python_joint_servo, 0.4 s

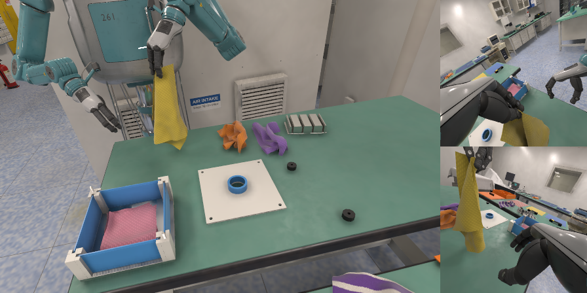R joints 8 32 -38 120 25 -54 40, 368 -64 144, -4 43 -90, 96 28 8, 52, tips 15 13 124, 21 80 125, 4 80 125. L joints 26 26 -25 133 41 -94 35, 386 101 292, -10 -28 -95, -93 36 0, 0, tips 13 -41 125, 25 -46 124, 2 -48 126. Torso joints 436. Base. Camera 1102 175 503, -81 10 -57, 18 98 -8
right.servo_j([0.138, 0.557, -0.670, 2.096, 0.433, -0.940, 0.693])
right.gripper.move(0.052)
right.move_thumb(0.015, 0.013, 0.124)
right.move_index(0.021, 0.080, 0.125)
right.move_middle(0.004, 0.080, 0.125)
left.servo_j([0.454, 0.461, -0.430, 2.315, 0.720, -1.644, 0.612])
left.gripper.move(0.000)
left.move_thumb(0.013, -0.041, 0.125)
left.move_index(0.025, -0.046, 0.124)
left.move_middle(0.002, -0.048, 0.126)
torso.move(0.436)
base.move(0.000, 0.000, 0.000)

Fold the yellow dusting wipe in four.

right.move_index(0.021, 0.081, 0.125)
left.servo_j([0.506, 0.493, -0.429, 2.233, 0.900, -1.601, 0.404])
left.move_thumb(0.018, -0.061, 0.117)
left.move_index(0.020, -0.036, 0.120)
left.move_middle(0.004, -0.040, 0.122)
